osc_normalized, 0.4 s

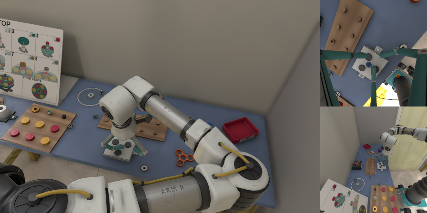R 463 -203 818, 23 -4 -97, -97 -9 -23, 40, tips 0 -27 167, 23 13 167, -23 13 168. Base. Camera -39 -403 1573, 70 15 -70, 28 -96 8

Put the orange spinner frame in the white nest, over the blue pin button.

[0.048, -0.485, 0.086, -0.011, -0.319, -0.149, 0.54, 0.000, 0.000, 0.000, 0.000, 0.000, 0.000, 0.000, 0.000, 0.000, 0.000, 0.000, 0.000]
